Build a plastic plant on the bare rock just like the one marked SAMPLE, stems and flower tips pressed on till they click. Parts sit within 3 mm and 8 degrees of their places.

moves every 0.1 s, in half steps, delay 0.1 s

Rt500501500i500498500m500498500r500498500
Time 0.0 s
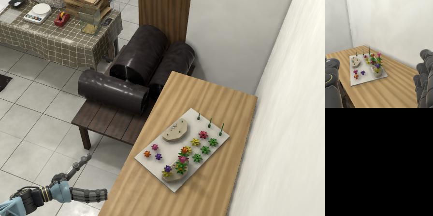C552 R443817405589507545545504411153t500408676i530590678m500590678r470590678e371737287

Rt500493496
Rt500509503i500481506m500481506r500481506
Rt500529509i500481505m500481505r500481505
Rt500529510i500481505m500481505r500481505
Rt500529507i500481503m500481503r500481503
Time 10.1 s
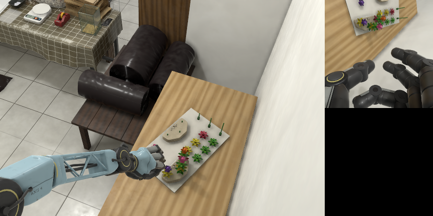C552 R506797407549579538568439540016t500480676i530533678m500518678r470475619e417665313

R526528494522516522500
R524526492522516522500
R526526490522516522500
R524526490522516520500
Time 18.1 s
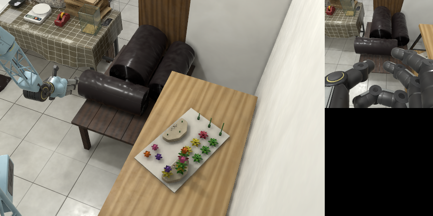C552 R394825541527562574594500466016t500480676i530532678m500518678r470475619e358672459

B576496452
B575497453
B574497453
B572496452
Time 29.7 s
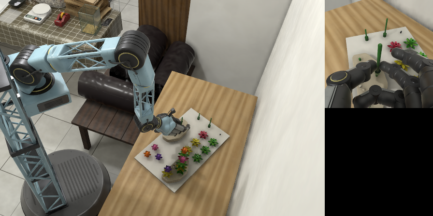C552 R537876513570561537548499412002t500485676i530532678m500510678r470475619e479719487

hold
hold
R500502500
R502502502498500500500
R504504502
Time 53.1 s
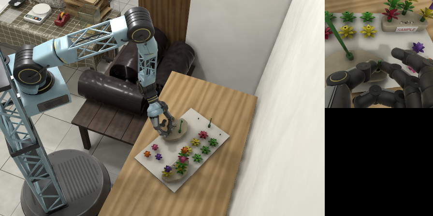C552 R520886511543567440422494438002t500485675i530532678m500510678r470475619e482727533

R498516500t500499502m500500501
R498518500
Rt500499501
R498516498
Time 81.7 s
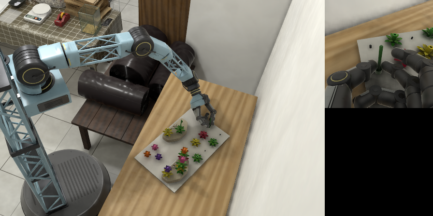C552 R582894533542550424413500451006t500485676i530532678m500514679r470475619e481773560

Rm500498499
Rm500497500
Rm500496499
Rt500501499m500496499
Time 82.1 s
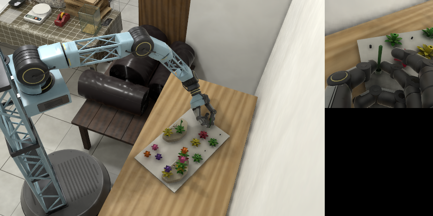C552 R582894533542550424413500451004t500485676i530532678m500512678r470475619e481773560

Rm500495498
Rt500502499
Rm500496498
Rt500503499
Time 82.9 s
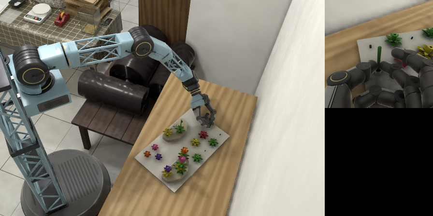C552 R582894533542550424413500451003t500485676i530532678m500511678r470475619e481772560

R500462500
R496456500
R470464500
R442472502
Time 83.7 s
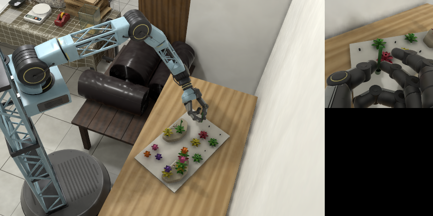C552 R566882533543550425413501451003t500485676i530532678m500511678r470475619e477751566

R410490503502502500500
R418496503504502500500
R438500502
R458502500
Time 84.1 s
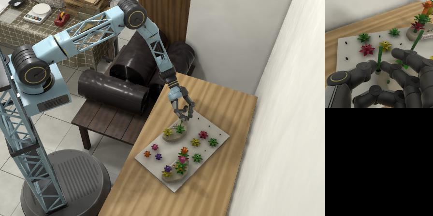C552 R547880534544551426413503451003t500485676i530532678m500511678r470475619e471739573

R478504502
hold
hold
R500500498
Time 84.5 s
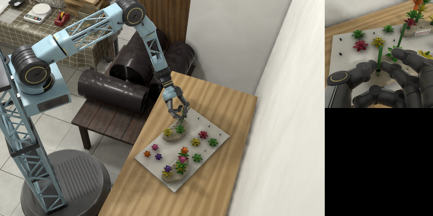C552 R541881534543552426413503451003t500485676i530532678m500511678r470475619e470738574

hold
hold
R500502500498500502500
R502506502494500508500
R502510502494500508500
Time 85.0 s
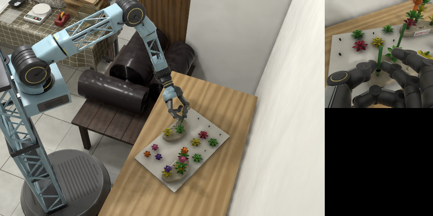C552 R541881534542552426413502451003t500485676i530532678m500511678r470475619e470738574

R500510500
R500508500
R500508500
R500510500
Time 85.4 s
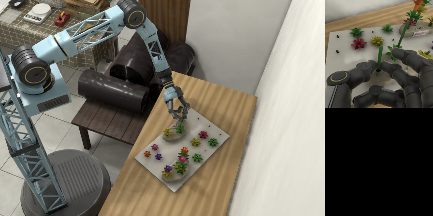C552 R541883534540551424413497451003t500485676i530532678m500511678r470475619e471741574

R500510500
R500508500
R500508500
R500508500
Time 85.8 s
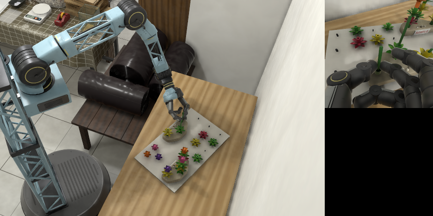C552 R541885534541551424413497451003t500485676i530532678m500511678r470475619e471743574

hold
hold
hold
R500506500
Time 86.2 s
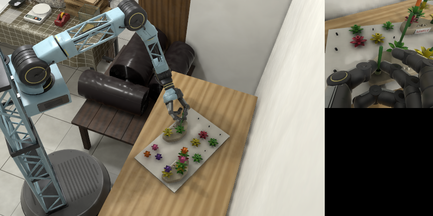C552 R541886534541551424413497451003t500485676i530532678m500511678r470475619e471744574

R500514500
R498516498
R498516500
R498518500t500499501m500499500
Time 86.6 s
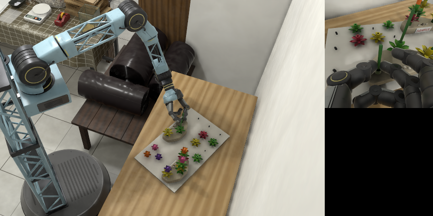C552 R542887534541551424413497451002t500486675i530532678m500511678r470475619e472745574

R498520500
R498518500
R498516498
R498504498
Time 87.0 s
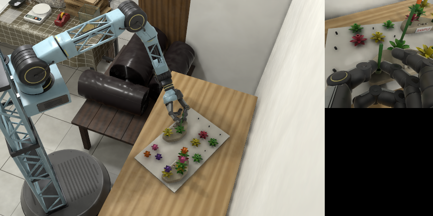C552 R542888534541550424413498451003t500486676i530532678m500511678r470475619e472746574

R498494500
R498494498
hold
R500498500
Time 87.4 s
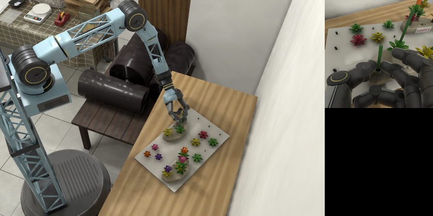C552 R541887534541551424413497451004t500484676i530532678m500511679r470475619e472745574

hold
Rt500497499m500503500
hold
Rt500497499
Rt500496500m500503500
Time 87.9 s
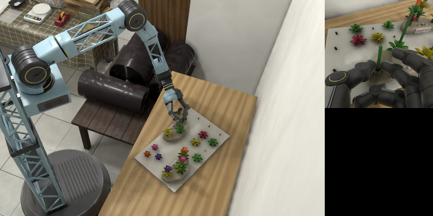C552 R541887534541551424413497451007t500483676i530532678m500513678r470475619e472745574

Rt500495500
Rm500503500
hold
Rt500499500m500503500
hold
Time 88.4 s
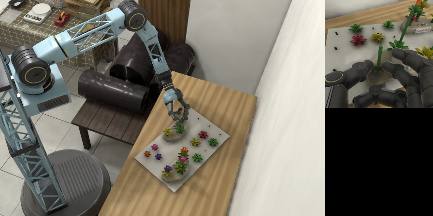C552 R541887534541551424413497451017t500477676i530532678m500517678r470475619e472745574

Rm500503500
Rm500503500
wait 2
R508482488
R518462476500498500500
R530436476502496500500
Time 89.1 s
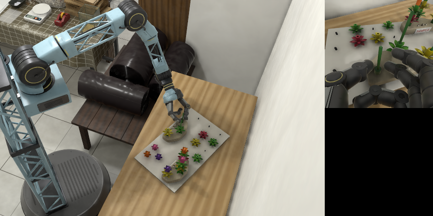C552 R542886534541551424413497451020t500477676i530532678m500520678r470475619e472744573

R538418484
R554416492504502500500
R566432492506508500500
R582462481504516502500
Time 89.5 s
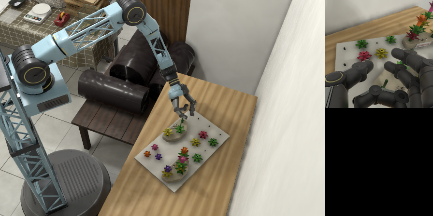C552 R550870530542552426413498450021t500477676i530532678m500521678r470475619e472731567

R588496473504520502500
R580534465504520500500
R564558464504518498500
R536576468502512498500
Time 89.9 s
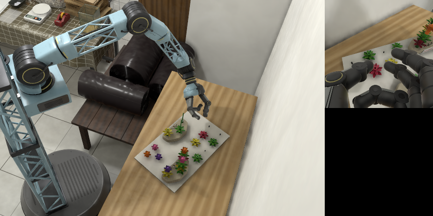C552 R568868525531555423407499462021t500477676i530532678m500521678r470475619e479738556

R514580476502506498500e516580492
R496568486502502498500
R492546494
R494522498
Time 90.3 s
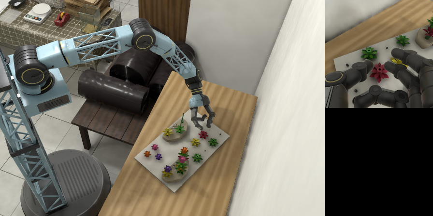C552 R572884519525556421405499469021t500477676i530532678m500521678r470475619e483756553

R496508500
hold
hold
R502508496
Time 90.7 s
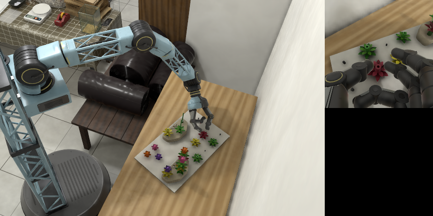C552 R571886519526556422405500469021t500477676i530532678m500521678r470475619e483758553

R502518492
R502526488
R504526490
R502520494
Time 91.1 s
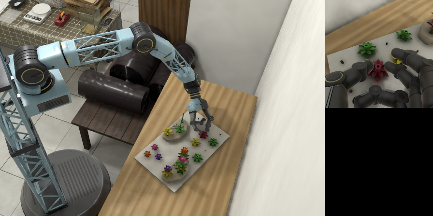C552 R572890518526557422405500469021t500477676i530532678m500521678r470475619e484761553

R500514498
hold
hold
R500500500
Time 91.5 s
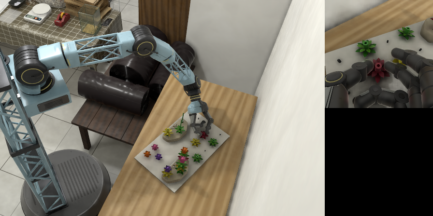C552 R572893517526556422405500469021t500477676i530532678m500521678r470475619e484764552

hold
Rt500506500m500495500
hold
Rm500495500
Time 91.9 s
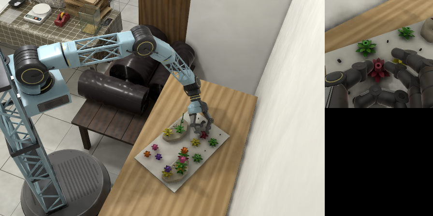C552 R572893517526557422405500469020t500477676i530532678m500520678r470475619e484764552

hold
Rt500503500m500498500
Rt500504500m500496499
Rm500495498
Rt500505499m500494498
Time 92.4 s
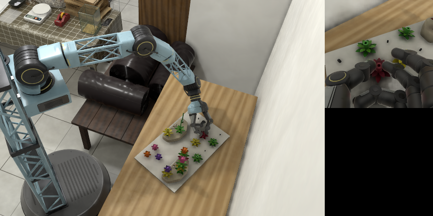C552 R572893517526557422405500469010t500483676i530532678m500516679r470475619e484764552

Rm500493497
Rt500505497m500493497
Rt500504497m500492497
hold
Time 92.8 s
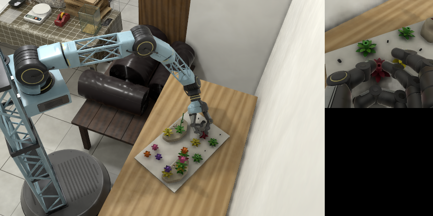C552 R572893517526557422405500469009t500483677i530532678m500515678r470475619e484764552

hold
R500490500
R500480500
R500468500
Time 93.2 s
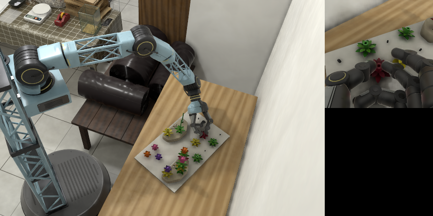C552 R572893517526557422405500469009t500483675i530532678m500515678r470475619e484763552

R496462500
R488446508
R476428518
R458422530e476412524
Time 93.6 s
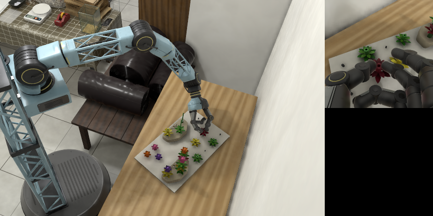C552 R571884517526557422405500468009t500483675i530532678m500515678r470475619e483754552

R442426538500500500500e468410534
R434432546500498500500
R428440549498498502500
R424458547498498502500
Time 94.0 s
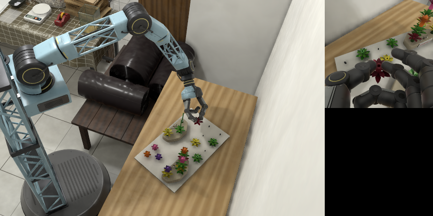C552 R560868525528557423406501467009t500483675i530532678m500515678r470475619e477735558

R426476543
R438492532
R456502520500504502500
R478504506
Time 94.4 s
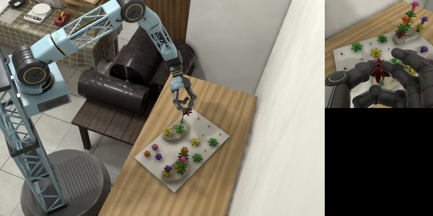C552 R545862534529557423406501465009t500483675i530532678m500515678r470475619e470724565

R492502502
R498500500
hold
hold
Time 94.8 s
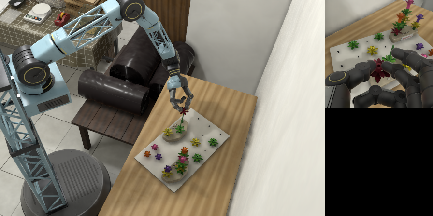C552 R542862535527557422406500467009t500483675i530532678m500515678r470475619e470723565

R500504500496502502500
R500506502494504502500
R502508504496504502500
R502508502
